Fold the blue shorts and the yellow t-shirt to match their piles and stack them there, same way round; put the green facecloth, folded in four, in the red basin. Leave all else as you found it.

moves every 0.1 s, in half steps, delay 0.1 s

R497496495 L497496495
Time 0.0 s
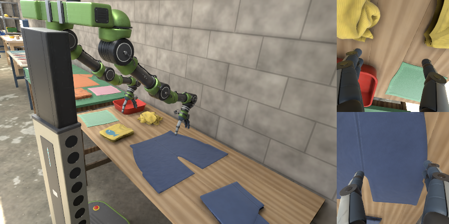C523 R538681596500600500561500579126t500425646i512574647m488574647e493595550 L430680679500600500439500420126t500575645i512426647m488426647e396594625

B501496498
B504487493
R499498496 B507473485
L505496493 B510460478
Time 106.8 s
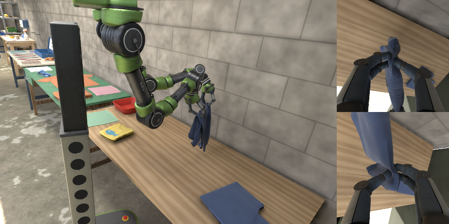C523 R556627545551586500577453457002t500491642i512511645m488511645e484605481 L576627591512599499582490444002t500507641i512489645m488488645e474592575

R540492488492482485500 L506492499499482494500
R540494488492482487500 L502492498499482494500
R538494488492482487500 L498492498499482496500
R538494488492482487500 L498492498499482496500
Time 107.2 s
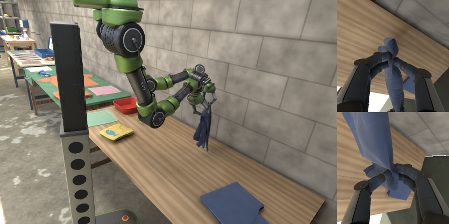C523 R563626543558582501577446466002t500491642i512511645m488511645e486604481 L578626591515599500587487453002t500507641i512489645m488488645e473593575

R538494488492482485500 L496494497499482496500
R536494487492484485500 L496494497499482496500
R536494489492484487500 L497494495499482496500
R534494489492484487500 L497492495501484496500
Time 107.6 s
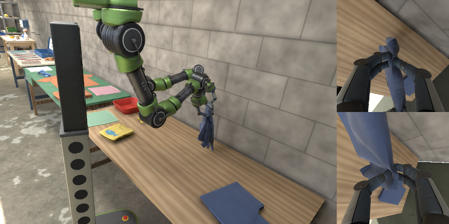C523 R570625542563577504575439476002t500491642i512510645m488511645e487604481 L578625591517599500591485461002t500507641i512489645m488488645e472594574

R532494491492484487500i500482492 L495492495499484496500
R530496490492484487500 L493494495498484498500
R528496490492486489500 L493494495498486498500
R524496492492486489500m500481491 L495494495500486498500
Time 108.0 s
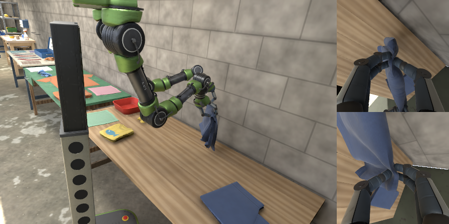C523 R575625540568573506573433485002t500491642i512510645m488511645e489603481 L577625590518598501594483470002t500507641i512489645m488488645e470596573

R522494491493488491500i500482491 L495494495500488498500
R517496493493488491500 L493494495500488498500
R517496493495490491500 L492494497498490498500
R513496494495492493500 L493496495498490498500m500518492
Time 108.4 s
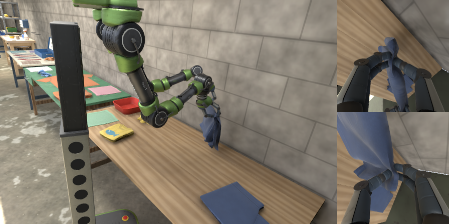C523 R579624540571570508570429492002t500491642i512510645m488510645e489603481 L577624590519598502595482476002t500507641i512489645m488488645e469597572

R513496494495492493500 L492496497500492498500
R511496496 L493496495500492498500
R509496495497494495500 L494496497500494498500
R507496495 L494496497
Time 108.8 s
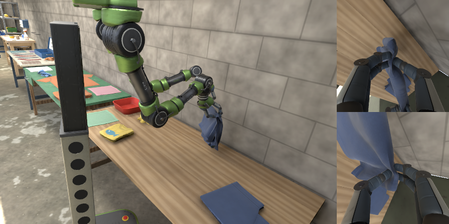C523 R581624539573568509568427496002t500491642i512510645m488510645e490603481 L576624589520598503596481480001t500507641i512489645m488488645e467598571

R505496495499496496500 L496496497500496500500
hold
hold
R498498498
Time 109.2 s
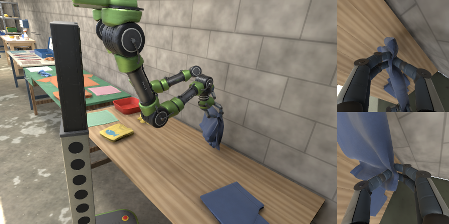C523 R582624539574567510567426498002t500491642i512510645m488510645e490603481 L576624589520598503596481482001t500507641i512489645m488488645e467598570

L496498499
hold
hold
hold
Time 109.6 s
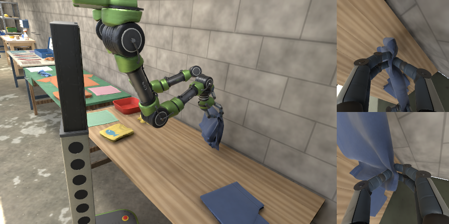C523 R582624539574566510567426498002t500491642i512510645m488510645e490603481 L576624589520598503597481482001t500507641i512489645m488488645e467598570

B500496501
B498490502
B497483504
L499496492 B496477506
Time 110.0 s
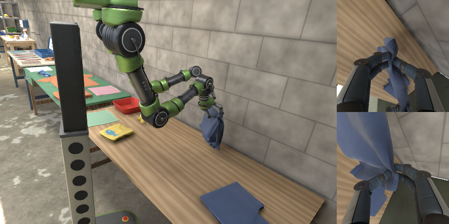C523 R583624538574566510567426499002t500491642i512510645m488510645e490603480 L576624588520598503597481483001t500507641i512489645m488488645e467598569

B495470507
B494464508
B493459509
B493454511
